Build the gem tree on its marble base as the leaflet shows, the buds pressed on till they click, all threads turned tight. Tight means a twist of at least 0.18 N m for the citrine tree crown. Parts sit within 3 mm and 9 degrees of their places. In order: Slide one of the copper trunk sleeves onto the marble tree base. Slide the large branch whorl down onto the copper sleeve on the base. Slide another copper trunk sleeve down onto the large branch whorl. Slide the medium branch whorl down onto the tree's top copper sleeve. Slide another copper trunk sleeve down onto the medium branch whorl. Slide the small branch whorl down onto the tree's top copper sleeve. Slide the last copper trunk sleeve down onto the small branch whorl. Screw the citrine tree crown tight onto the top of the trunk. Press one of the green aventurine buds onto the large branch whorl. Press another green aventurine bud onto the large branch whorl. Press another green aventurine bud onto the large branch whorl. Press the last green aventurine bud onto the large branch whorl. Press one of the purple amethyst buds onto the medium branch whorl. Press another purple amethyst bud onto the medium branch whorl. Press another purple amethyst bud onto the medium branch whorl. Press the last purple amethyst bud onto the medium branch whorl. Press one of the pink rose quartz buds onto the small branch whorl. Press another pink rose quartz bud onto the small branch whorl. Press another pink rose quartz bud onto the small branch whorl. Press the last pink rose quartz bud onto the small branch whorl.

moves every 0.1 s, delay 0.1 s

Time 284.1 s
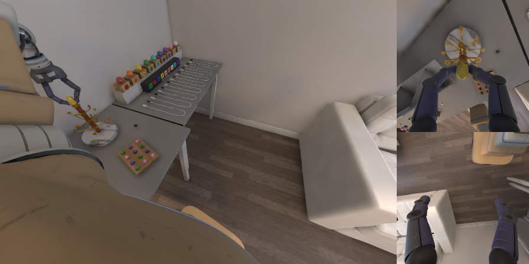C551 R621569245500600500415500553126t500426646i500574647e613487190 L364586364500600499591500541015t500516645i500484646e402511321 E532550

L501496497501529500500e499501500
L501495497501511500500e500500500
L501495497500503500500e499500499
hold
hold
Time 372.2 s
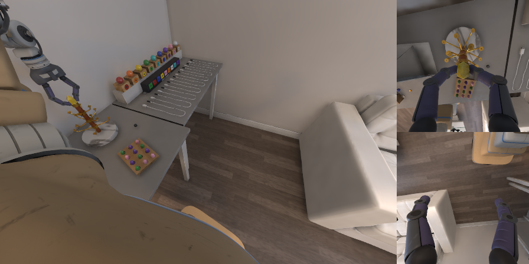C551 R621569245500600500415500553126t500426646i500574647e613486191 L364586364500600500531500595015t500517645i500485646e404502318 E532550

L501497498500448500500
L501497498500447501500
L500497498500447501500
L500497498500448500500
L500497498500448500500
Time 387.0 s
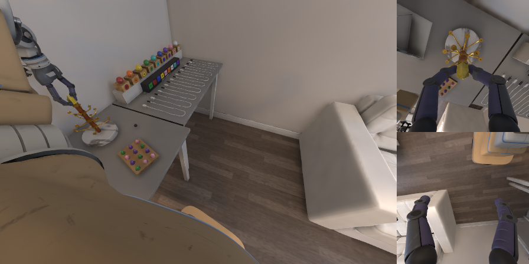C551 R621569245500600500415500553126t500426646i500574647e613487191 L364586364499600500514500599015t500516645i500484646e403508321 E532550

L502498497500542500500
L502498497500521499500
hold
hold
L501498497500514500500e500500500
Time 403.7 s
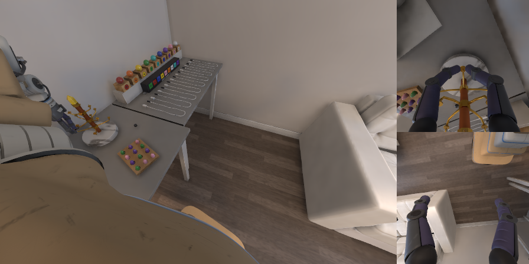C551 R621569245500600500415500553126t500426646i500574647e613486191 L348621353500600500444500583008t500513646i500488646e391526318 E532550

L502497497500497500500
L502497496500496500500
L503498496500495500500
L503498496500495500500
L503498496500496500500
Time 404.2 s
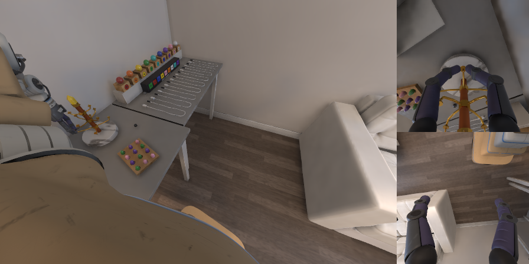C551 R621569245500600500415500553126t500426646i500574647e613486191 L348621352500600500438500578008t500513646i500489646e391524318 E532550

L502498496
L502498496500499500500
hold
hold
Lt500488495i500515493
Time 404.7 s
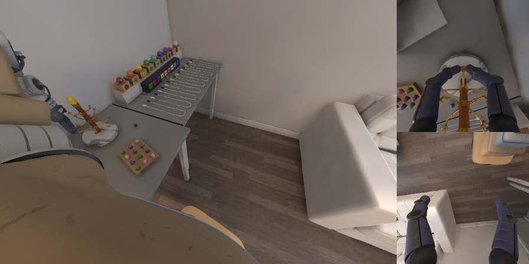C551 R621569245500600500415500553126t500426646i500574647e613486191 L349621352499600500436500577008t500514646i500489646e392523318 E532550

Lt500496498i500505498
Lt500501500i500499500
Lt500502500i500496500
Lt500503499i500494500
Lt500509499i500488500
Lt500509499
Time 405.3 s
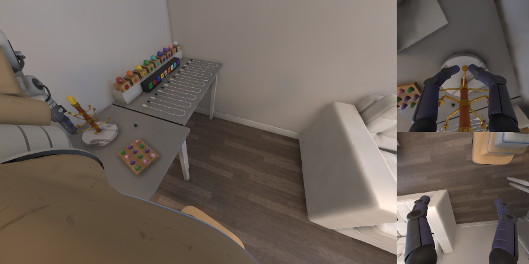C551 R621569245500600500415500553126t500426646i500574647e613486191 L349621352500600500436500577021t500521646i500483646e392523318 E532550

Lt500508499
Lt500501500
Lt500498500
hold
Lt500498500
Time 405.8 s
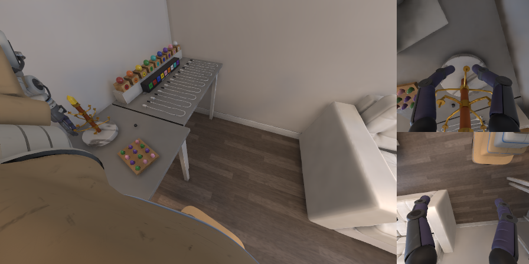C551 R621569245500600500415500553126t500426646i500574647e613486191 L349621352500600500436500577032t500525646i500476646e392523318 E532550

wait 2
L500494499t500503500i500496500
L500489500
L499480500
L498471500
L500462501500501500500
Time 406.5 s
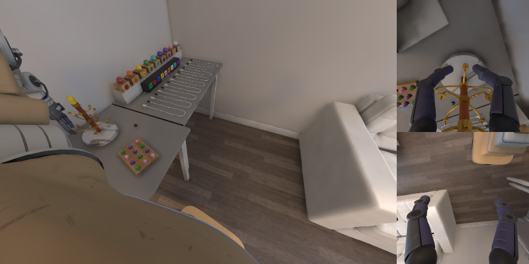C551 R621569245500600500415500553126t500426646i500574647e613486191 L348613352500600500436500577038t500528646i500473646e392519317 E532550

L502454502500502500500
L506451504500503500500
L511451507500503500500
L518455512500503499500
L523458516500503499500
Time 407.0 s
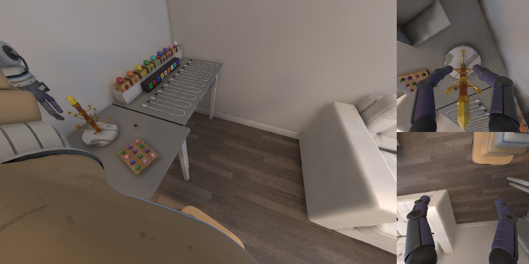C551 R621569245500600500415500553126t500426646i500574647e613486191 L353589356500600500439500580039t500528646i500472646e398504315 E532550

L525464517
L524471515500501500500
L518481510500501500500
L511488506
L505494502
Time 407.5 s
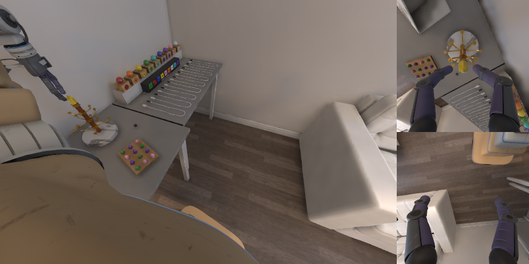C551 R621569245500600500415500553126t500426646i500574647e612486191 L363576363499600500441499581039t500528646i500472646e404497316 E532550

L502497500
hold
hold
L500501499
L500505499
L501510498
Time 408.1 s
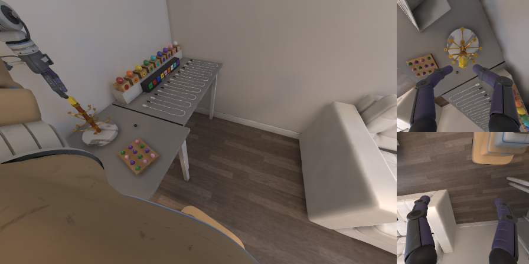C551 R621569245500600500415500553126t500426646i500574647e613486191 L364577364500600500441500581039t500528646i500472646e404498316 E532550

L501514498
L501515499
L500515498
L500511498
L501506498
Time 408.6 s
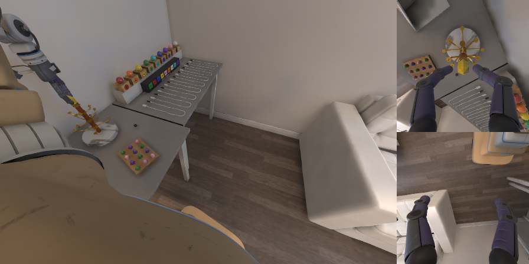C551 R621569245500600500415500553126t500426646i500574647e613486191 L364585364500600500441500581039t500528646i500472646e404501318 E532550

L501502499
hold
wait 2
Lt500496500i500504500
hold
Lt500496500i500504500
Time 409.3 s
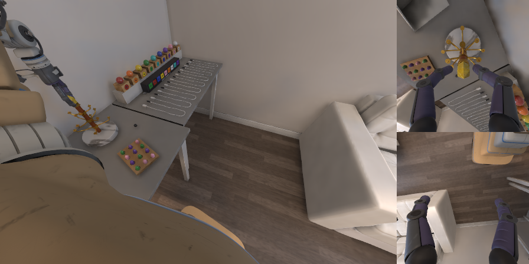C551 R621569245500600500415500553126t500426646i500574647e613486191 L364586364500600500441500581035t500526646i500474646e404502319 E532550

Lt500496500i500504500
Lt500496500i500504500
Lt500496500i500504500
Lt500496500i500504500
Lt500496500i500504500
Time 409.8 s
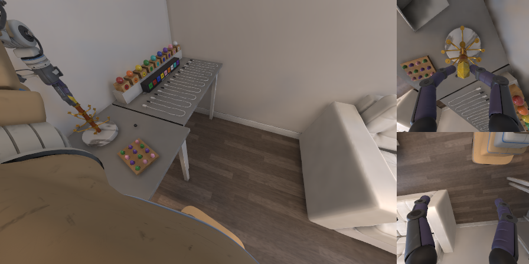C551 R621569245500600500415500553126t500426646i500574647e613486191 L364586364500600500441500581023t500520646i500480646e404502319 E532550

Lt500501500i500504500
Li500504500
Li500504500
Lt500487496i500515494
Lt500476490i500530484
Lt500468483i500540473
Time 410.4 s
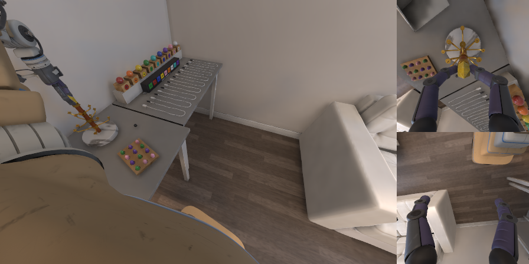C551 R621569245500600500415500553126t500426646i500574647e613486191 L364586364500600500441500581016t500517646i500485646e404502319 E532550

L500498498500510500500i500540473
L501498498500526500500i500541473
L501498498500538500500
L501497498500542500500
L501497498500542500500
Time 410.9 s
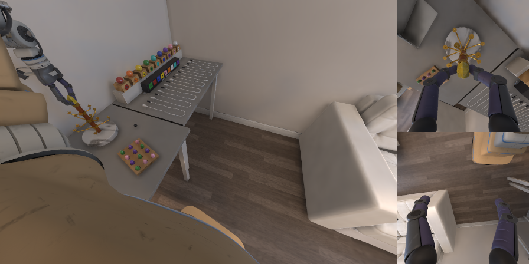C551 R621569245500600500415500553126t500426646i500574647e613486191 L364586364500600500486500599015t500517645i500485646e404504320 E532550

L501498498500542500500
L501498498500542500500
L501497498500543500500
L501497498500532499500
L501497498500515499500
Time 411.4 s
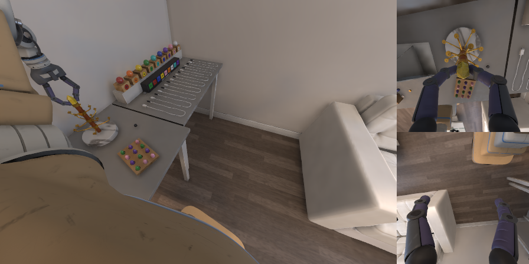C551 R621569245500600500415500553126t500426646i500574647e613486191 L364586364500600500555500583015t500517645i500485646e403508321 E532550

L501497498500505500500
hold
hold
L501497498501521500500
L501498498501538500500
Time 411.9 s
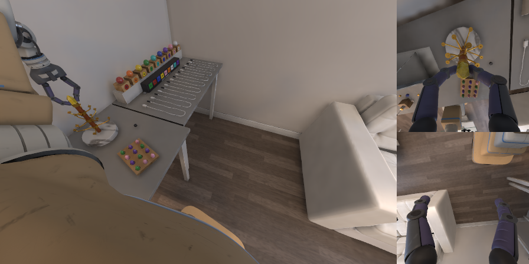C551 R621569245500600500415500553126t500426646i500574647e613486191 L364586364500600500567500574015t500517645i500485646e403509321 E532550

L501498498500529500500
hold
hold
Lt500477489i500532482
Lt500492497i500512496
Lt500501500i500499500
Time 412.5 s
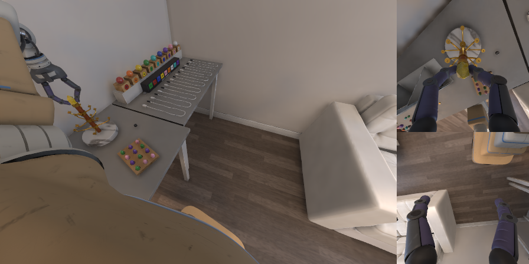C551 R621569245500600500415500553126t500426646i500574647e613486191 L364586364500600500583500555017t500517645i500484646e401511322 E532550

Lt500503500i500497500
Lt500505500i500496500
Lt500510500i500490500
Li500490500
Lt500505500i500493500
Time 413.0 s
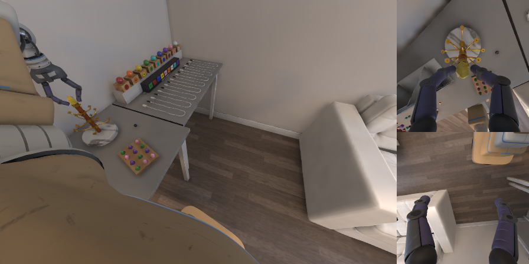C551 R621569245500600500415500553126t500426646i500574647e613486191 L364586364500600500584500555035t500527645i500475646e401511322 E532550

Li500498500
hold
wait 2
L501494498t500496500i500504500
L501490498
L501484498500499500500
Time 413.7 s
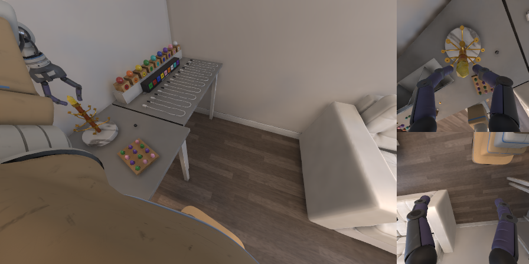C551 R621569245500600500415500553126t500426646i500574647e613486191 L364584364500600500584500555032t500525645i500476646e401510321 E532550

L502482497500496500500t500495499i500510498
L505487493500489500500t500499501i500501501
L510496489500482500500t500494498i500510497
L517509483500476500500t500501501i500497501
L523520478500471500500t500502501
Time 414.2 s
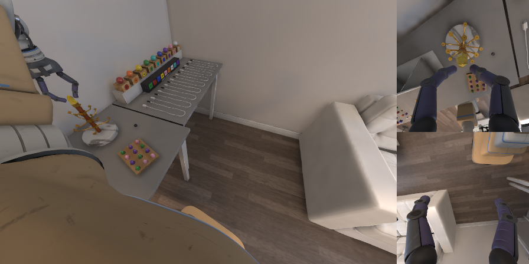C551 R621569245500600500415500553126t500426646i500574647e613486191 L368582360500600500567500574021t500520645i500483645e410504323 E532550

L528528475500470500500e544496517
L531532474500472500500
L533534473500476500500
L533534474499479500500i500499500
L533535475499481499500
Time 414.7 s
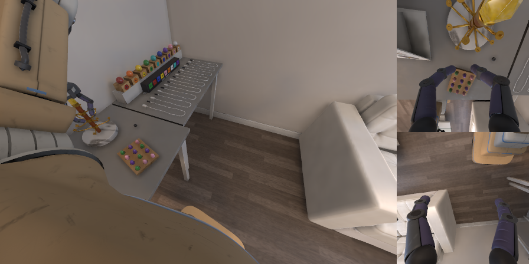C551 R621569245500600500415500553126t500426646i500574647e612486191 L386602346500600500521500598029t500523646i500478647e431505331 E532550

L533536476500483499500
L532537477500483500500
L530536478499483500500
L527534480499483500500
L522528484500485500500
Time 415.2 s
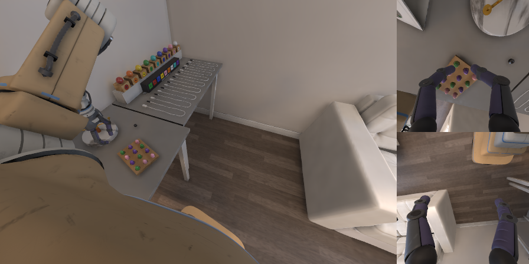C551 R621569245500600500415500553126t500426646i500574647e612486191 L402621335500600500489500599030t500523646i500477647e442515335 E532550

L515521488500488500500
L509513493500492499500
L505505496
L501500498
hold
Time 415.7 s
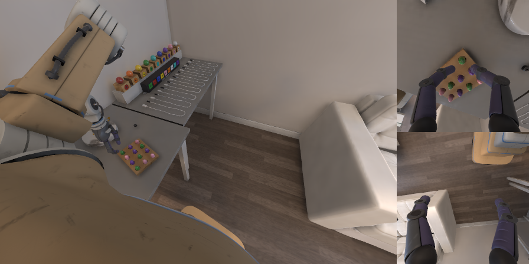C551 R621569245500600500415500553126t500426646i500574647e612486191 L405627333500600500480500598030t500523646i500477647e444519337 E532550

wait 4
L499499500
hold
hold
hold
L500502498
L501506497
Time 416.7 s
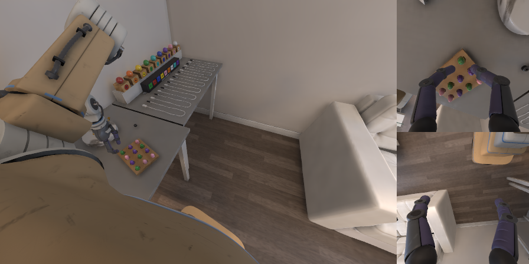C551 R621569245500600500415500553126t500426646i500574647e612486191 L405627333501600500480500598030t500523646i500477647e443519337 E532550

L501512497
L501515497
L501516497
L501514498
L500510499501500501500
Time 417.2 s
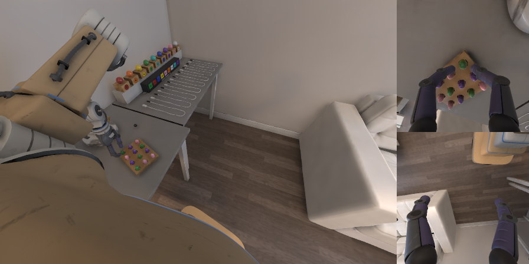C551 R621569245500600500415500553126t500426646i500574647e612486191 L406635332501600499480501598030t500523646i500477647e442526338 E532550

L500506499
hold
hold
hold
Lt500495500i500505500
hold
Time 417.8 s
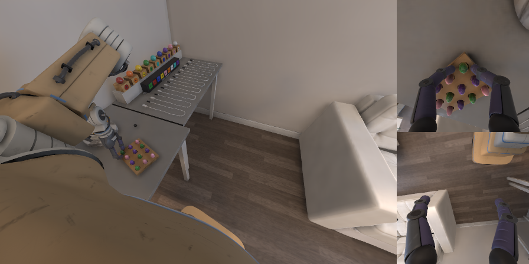C551 R621569245500600500415500553126t500426646i500574647e612486191 L406637332500600500480500598028t500523646i500478646e443528338 E532550

Lt500494500
Lt500494500i500505500
Lt500494500i500505500
Lt500494500
Lt500499499i500505500
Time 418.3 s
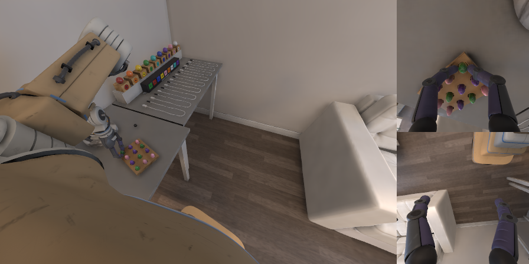C551 R621569245500600500415500553126t500426646i500574647e612486191 L406637332500600501480499598015t500516647i500484647e443528338 E532550

Lt500495498i500506498
Lt500488495i500515493
Lt500481492i500523488
Lt500481491i500525487
Lt500481491
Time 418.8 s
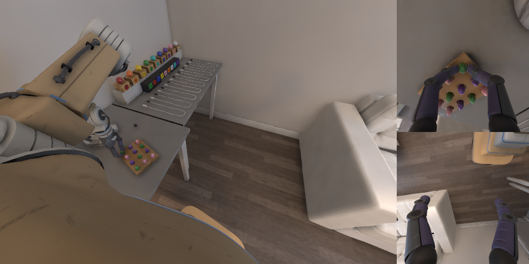C551 R621569245500600500415500553126t500426646i500574647e612486191 L406637332500600500480500598011t500514646i500487646e443528338 E532550

hold
hold
L500496499e498494499
L499491499e500490499
L498482500
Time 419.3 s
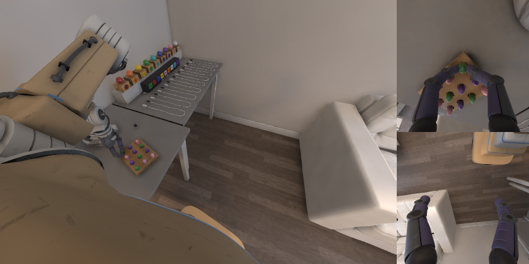C551 R621569245500600500415500553126t500426646i500574647e612487191 L406635332500600500480500598010t500514646i500487646e442526338 E532550

L495474500500499500500
L489466501
L482460503500498500500
L475458503500497499500
L469456504500496499500
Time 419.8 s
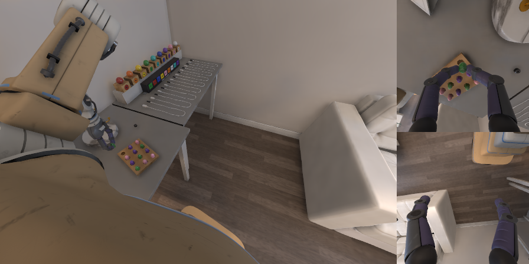C551 R621570245500600500415500553126t500426646i500574647e612486191 L397616333500600500476500597010t500514646i500487646e439513335 E532550

L465458505500495500500
L462460504500494500500
L460463504500494500500
L457467504500493500500
L455475505500492500500
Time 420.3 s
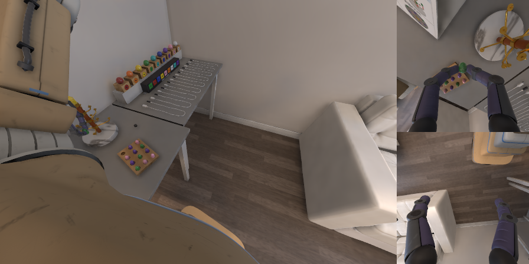C551 R621570245500600500415500553126t500426646i500574647e612487191 L375596336501600500464500593010t500514646i500487646e425502328 E532550

L454483507500491500500
L453493509500491500500
L456504512500491501500
L462515518500492501500
L471523523501493501500
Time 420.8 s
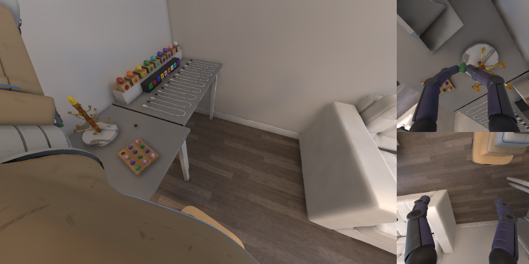C551 R621570245500600500415500553126t500426646i500574647e613487191 L354597343501600499451502587010t500514646i500487646e402507320 E532550

L481527525501495501500
L488527524501497501500
L493520518
L496511511501499501500
L499504505
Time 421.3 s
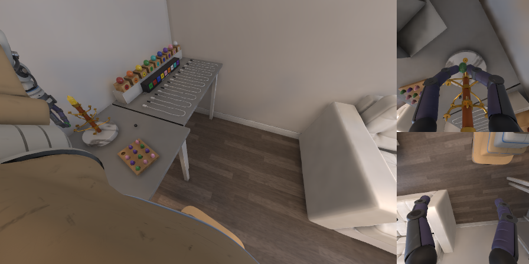C551 R621570245500600500415500553126t500426646i500574647e613487191 L347610353501600499446501584010t500514646i500487646e391522317 E532550

hold
hold
L500498499501500501500
hold
hold
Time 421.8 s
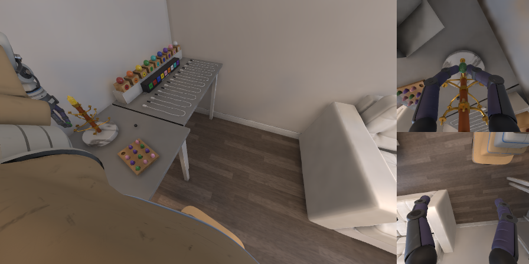C551 R621570245500600500415500553126t500426646i500574647e613487191 L347610354500600500446500584010t500514646i500487646e391522318 E532550

L501498498
hold
L501501498
L501505498
L500507498
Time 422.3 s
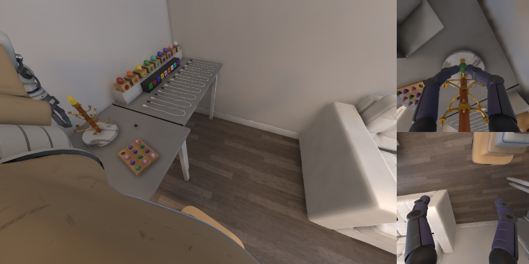C551 R621570245500600500415500553126t500426646i500574647e613487191 L347612354500600500446500584010t500514646i500487646e392523318 E532550

L500506499
L500506499
L501506498
L501506498
L501505499
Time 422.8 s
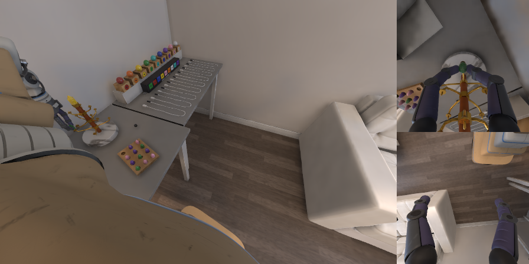C551 R621570245500600500415500553126t500426646i500574647e613487191 L347616354500600500446500584010t500514646i500487646e391526318 E532550

L500503499
hold
hold
hold
L500504498t500474486i500536478
L500508498t500470483i500540473
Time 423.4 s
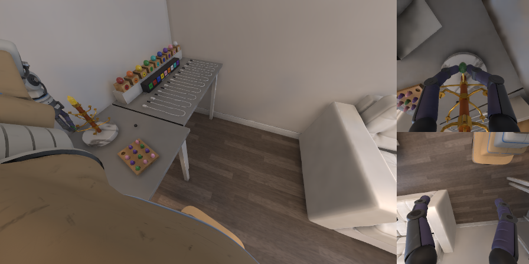C551 R621570245500600500415500553126t500426646i500574647e613487191 L347617354499600500446500584010t500513646i500487646e391527318 E532550

L500507498i500541473
L500506498500500499500t500470482
L500501498
L500496498
L500496498
